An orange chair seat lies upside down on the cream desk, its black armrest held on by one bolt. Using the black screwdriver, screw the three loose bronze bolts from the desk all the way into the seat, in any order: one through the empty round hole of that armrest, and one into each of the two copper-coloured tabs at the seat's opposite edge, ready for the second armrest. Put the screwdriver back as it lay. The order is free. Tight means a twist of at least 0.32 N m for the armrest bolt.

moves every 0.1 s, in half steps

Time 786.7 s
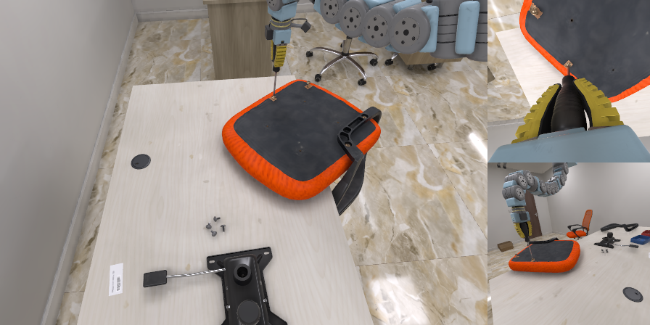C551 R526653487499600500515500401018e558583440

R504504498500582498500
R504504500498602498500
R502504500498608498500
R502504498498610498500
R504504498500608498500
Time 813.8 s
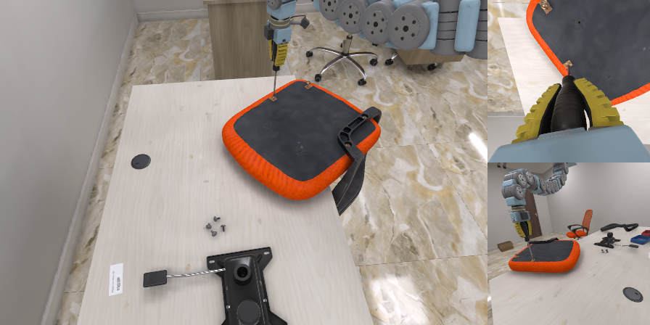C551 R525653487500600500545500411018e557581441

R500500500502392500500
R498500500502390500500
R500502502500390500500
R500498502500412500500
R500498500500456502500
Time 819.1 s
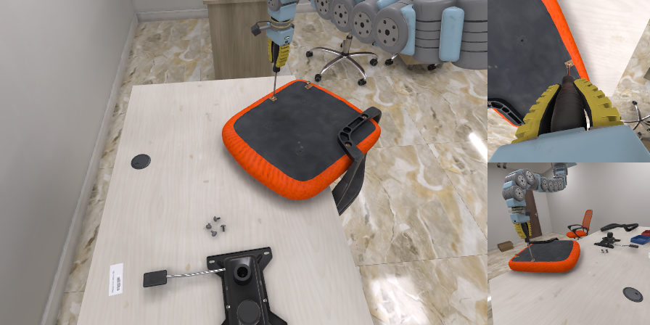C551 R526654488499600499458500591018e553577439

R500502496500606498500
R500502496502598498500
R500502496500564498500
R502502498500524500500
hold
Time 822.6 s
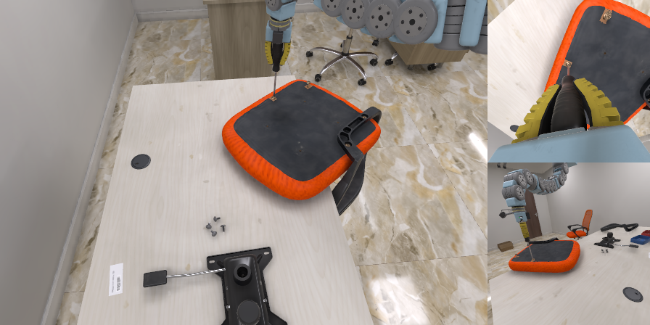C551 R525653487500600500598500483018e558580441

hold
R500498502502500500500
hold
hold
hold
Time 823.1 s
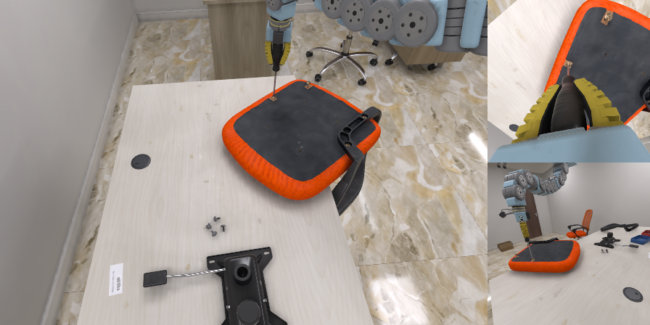C551 R525653487500600501599500484018e558581441

hold
hold
R500500498
hold
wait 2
R500502500
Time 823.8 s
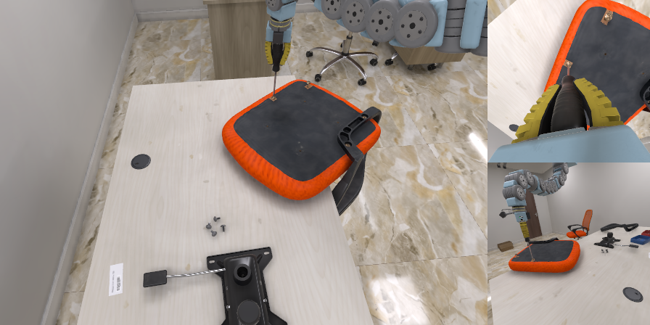C551 R525653487500600501599500484018e558581441

hold
R500502500
R500504500
hold
R500504500500500500500
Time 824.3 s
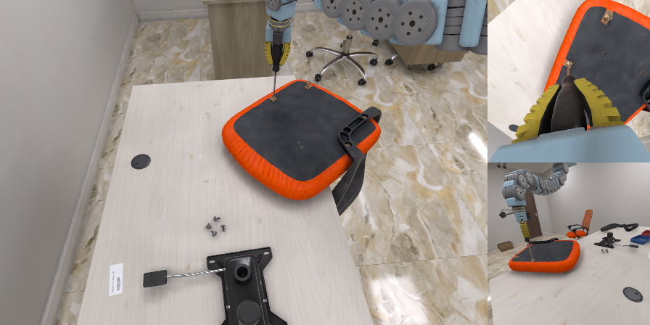C551 R525653487500600500599500484018e558581441

hold
hold
R502502498
hold
hold
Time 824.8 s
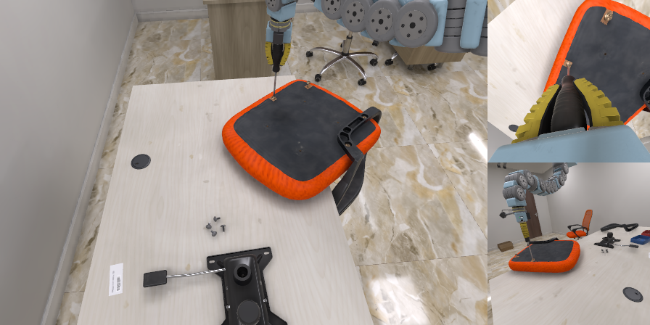C551 R526653487500600500599500484018e558581441

hold
hold
R500500498
hold
hold
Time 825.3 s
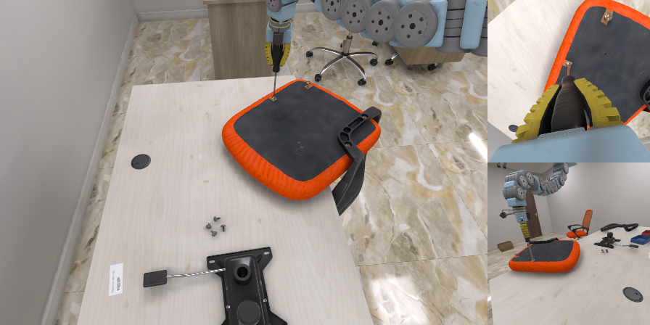C551 R526654487500600501599500484018e558581440

hold
R500504500
R500506500498508500500
R500504500498546500500
R502504498500586500500
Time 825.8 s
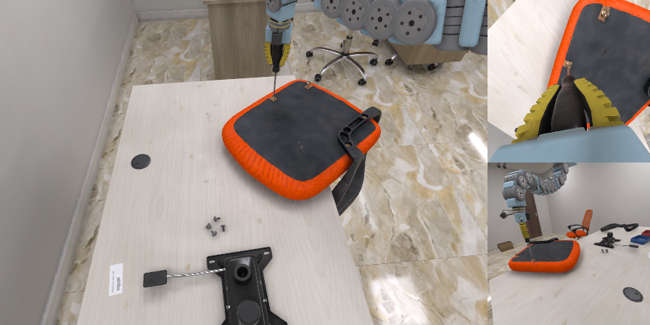C551 R525654487500600500597500477018e558581441

R502504498500606500500
R500504500498610500500
R502504500498610500500
R502504498500608500500
R502504498500608498500
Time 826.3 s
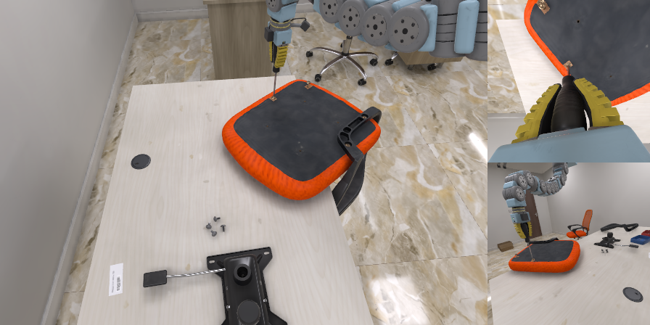C551 R526654487499600500523500403018e557583440

R502504498498610498500
R502504498500610500500
R502504498500610498500
R502504498498608498500
R502504500498608500500
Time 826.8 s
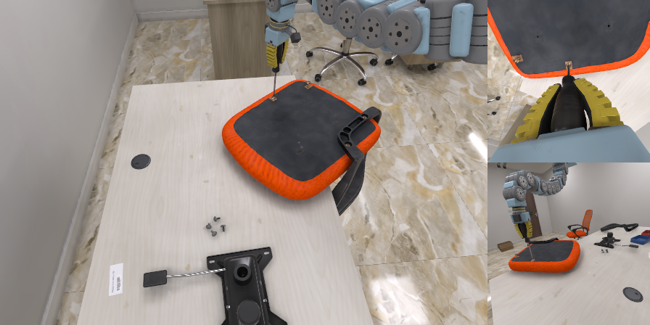C551 R525654487500600500427500432018e556583439

R502504498498594500500
R502504498500566498500
R502504498500544498500
R502504498498536500500
R502504498498536500500
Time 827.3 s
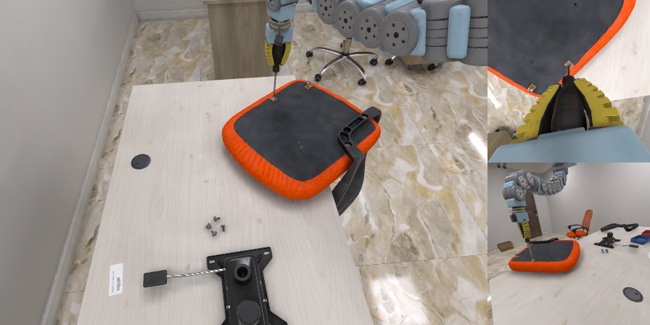C551 R526654488499600500401499487018e556582439

R502504496500536498500
R502504498498542498500
R502504498498570500500
R502504498498596500500e490486497
R500504496498608498500
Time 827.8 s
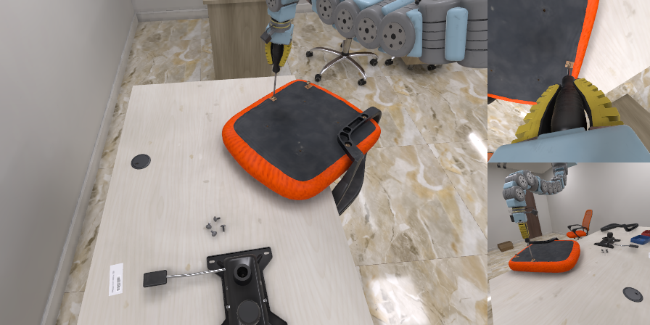C551 R526654488499600500410499544018e555581439

R500504496498612498500
R502504496500608498500
R502504496500602498500
R500504496500602498500
R500504496500606498500
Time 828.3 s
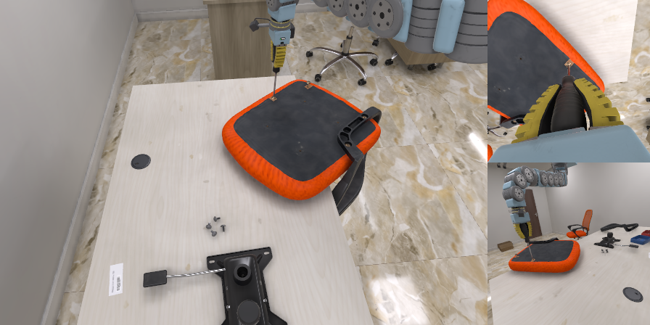C551 R526654488499600500482500598018e549570439

R502504496500578498500e493482505
R502504498500534500500
hold
R502504498
hold
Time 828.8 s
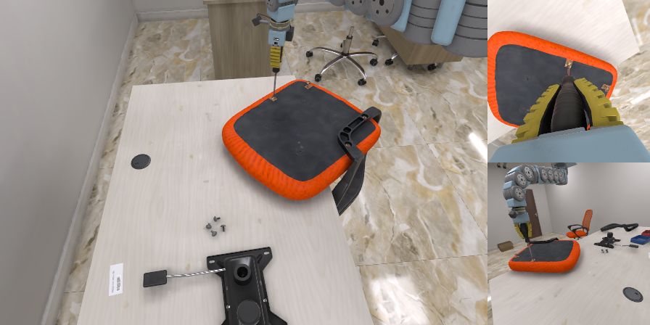C551 R526654487500600500528500596018e548567439

hold
R502500498498490500500
R502496498498478500500
R502494498498478500500
R500492498
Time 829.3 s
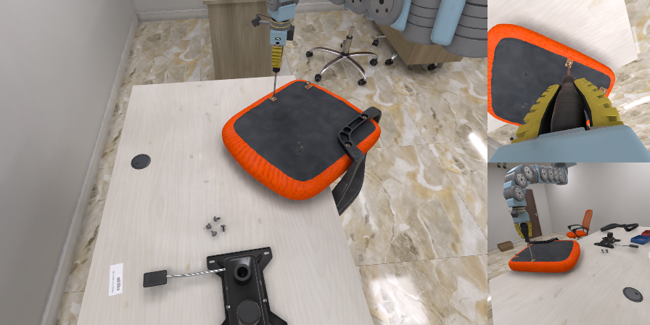C551 R526654487500600500517500599018e548566439

R500494500500470500500
R500496500500428500500e504518496
R500498500500402500500
R500502502500396500500
R498498502500394500500
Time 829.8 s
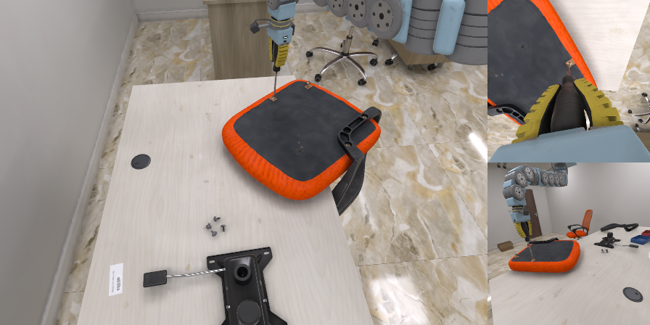C551 R526653487500600499451501587018e550572438

R500500502500390500500
R498502500500388502500
R498500502500390502500
R500500500500390500500
R498498502500390500500
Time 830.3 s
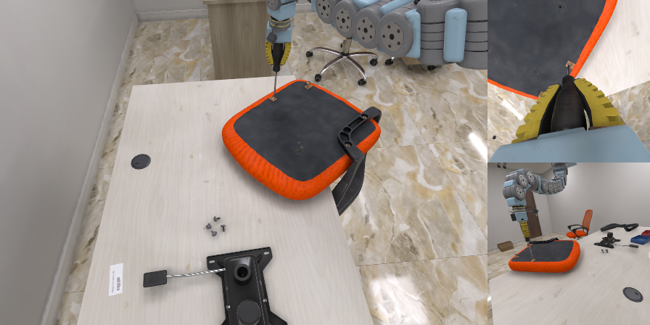C551 R526653487500600500401500510018e555581438

R500500502500390500500
R500500500500392500500
R500502500498396500500
R500500500500396500500
R500498500500394500500
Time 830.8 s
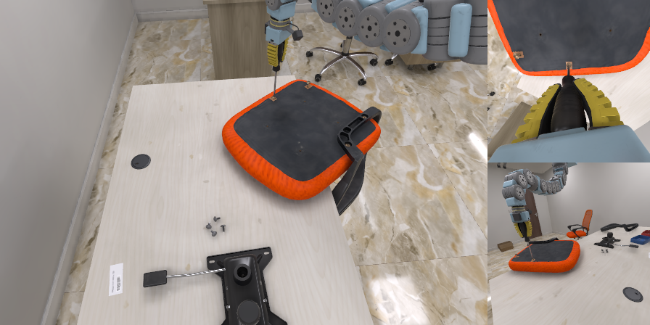C551 R525653487500600500449500414018e556582439

R500502498500394500500
R498498502500394500500
R502500500500394500500
R500500500500396500500
R500502500500396500500
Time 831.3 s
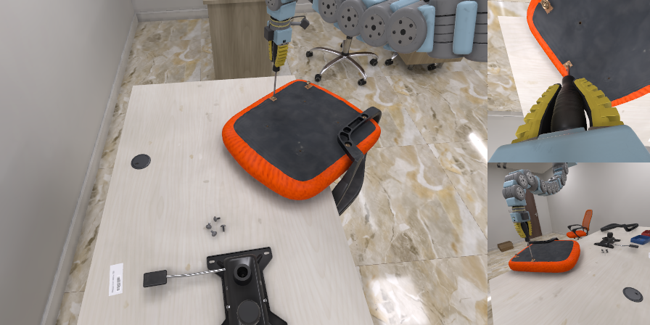C551 R526653487500600500547500412018e557582440

R498500500500394500500
R500500500500394500500
R500500500500398500500
R500500502500432500500
R500500502500474502500
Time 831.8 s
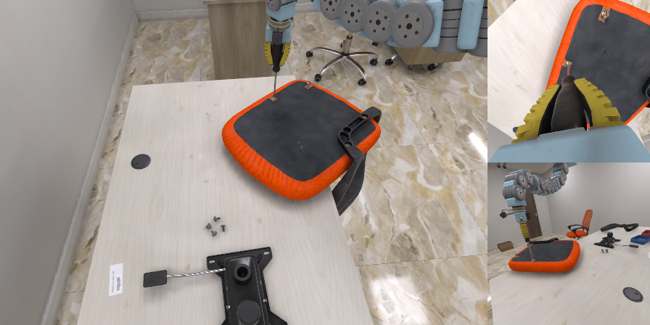C551 R526653487500600500598500479018e558581441

hold
hold
hold
hold
R498502500
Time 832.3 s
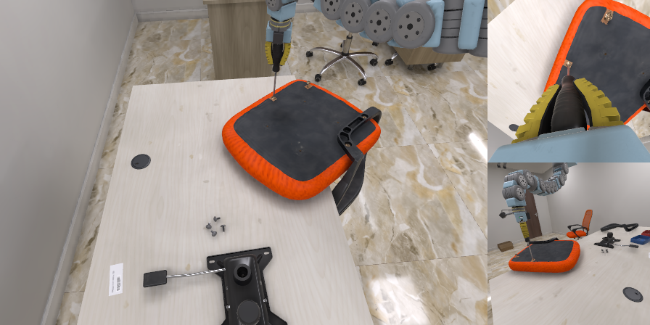C551 R525653487500600500599500484018e558581441

R498504500
hold
hold
R502502500
hold
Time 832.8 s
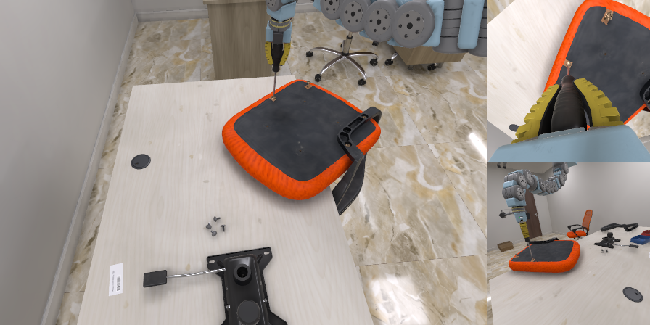C551 R526653487499600500599501484018e558581441

R502502500
hold
R502502500
hold
R502504500
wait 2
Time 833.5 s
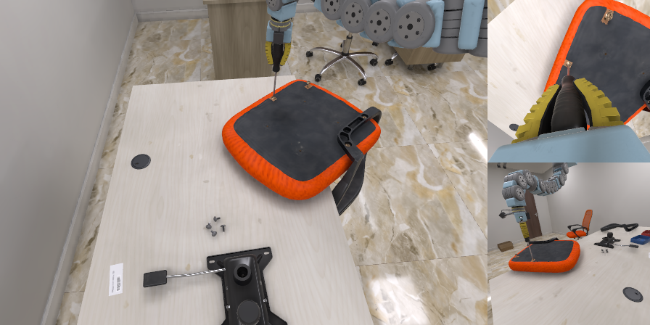C551 R526653487499600500599501484018e558581441

R500502500
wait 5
R502504500
hold
hold
R500502500
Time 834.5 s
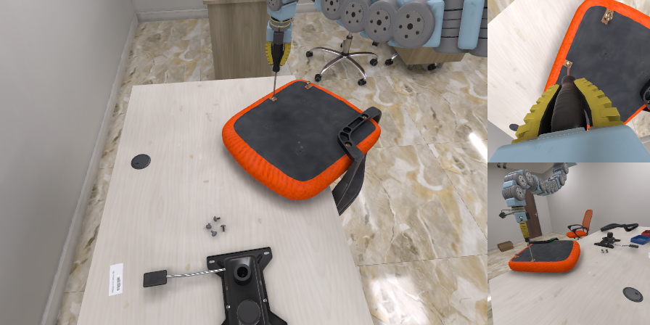C551 R526653487499600500599501484018e558581441

hold
hold
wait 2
R502504502500502500500
R502504502500514500500
R502504500502520500500
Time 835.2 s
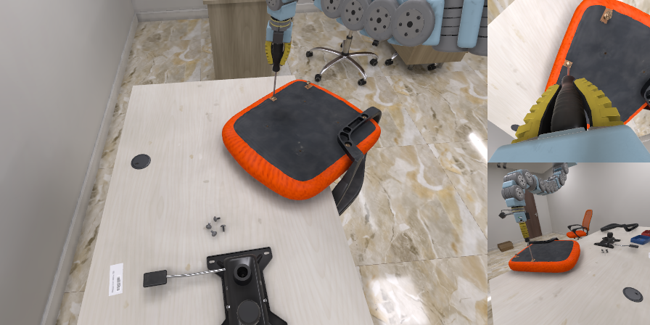C551 R526653488499600499598501480018e559581441

R500504498502490498500
R498500500502460498500e494500499
R500498502500480498500
R500498500500512500500
R500498500500516500500
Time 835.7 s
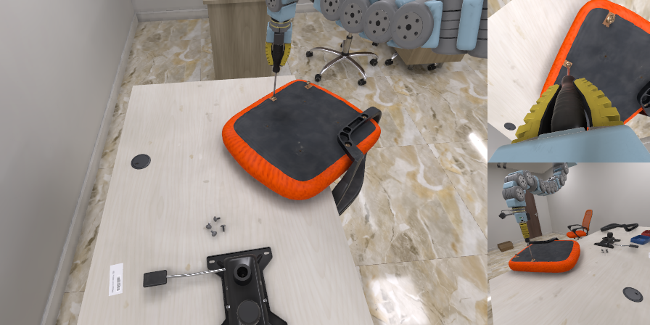C551 R526654487500600500599500487018e558582441

R500498500
hold
hold
R500502500
R500506500500508500500
R500504500500546500500
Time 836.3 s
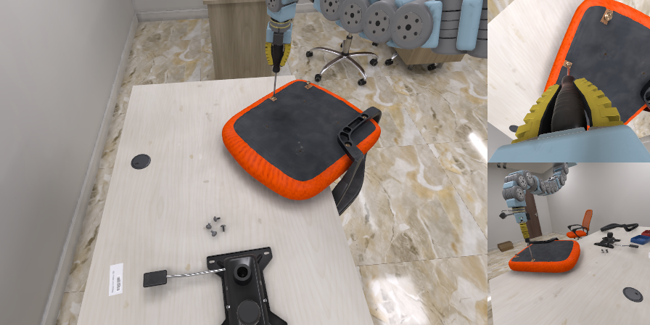C551 R526654488500600500598500482018e558581441

R500504500500588500500
R500504498500606500500
R500504498502608500500
R502504498502610500500
R502504500500610500500
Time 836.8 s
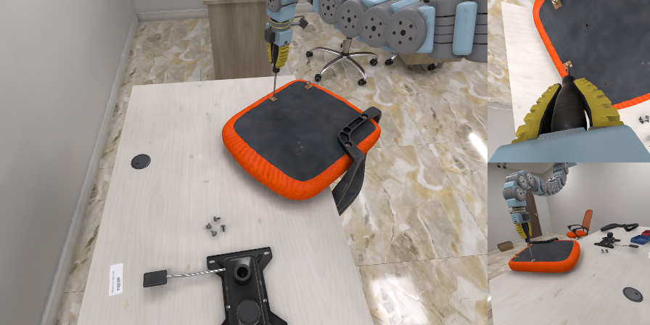C551 R526654487500600500552500415018e557583440

R502504500500610500500
R502504498500610500500
R502504498500590498500
R502504500500560498500
R502504500500542498500
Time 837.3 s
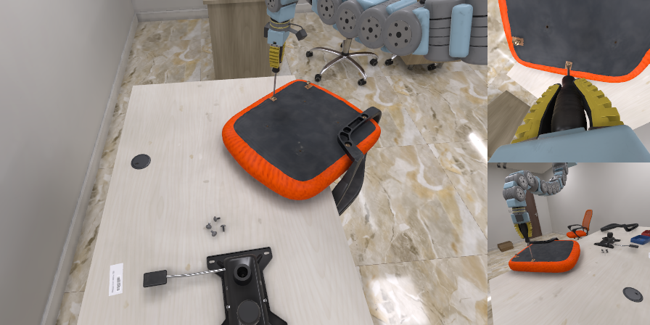C551 R525654487500600500462500408018e556583440

R502504498500536500500
R502504498500536498500
R502504498500536498500
R502504498500548498500
R504504500500576500500
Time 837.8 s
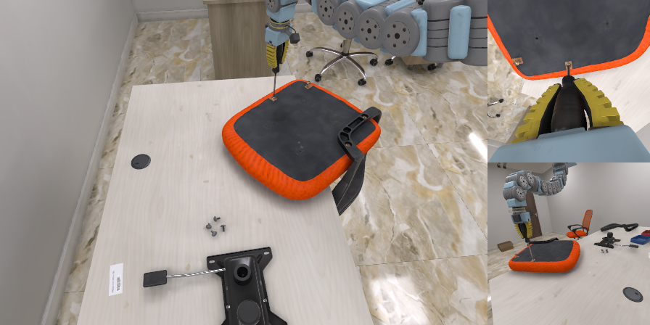C551 R525654487500600500427500432018e556583439

R502504500500590500500e489490495
R502504498500570498500
R502504496500548498500
R504504500500538500500
R502504500500536498500
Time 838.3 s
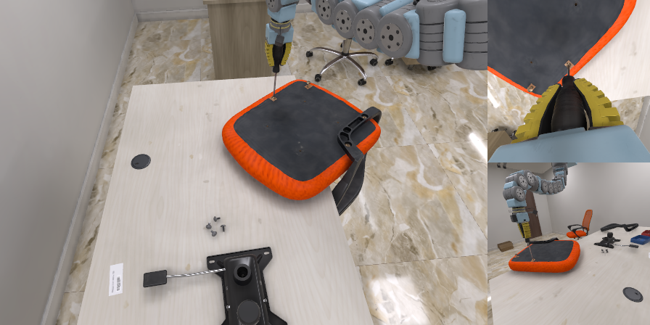C551 R526654487499600500401499485018e555581438

R500504498500536498500
R502504498500542498500
R502504498500570500500
R502504498500598500500e488486497
R502504498500604498500
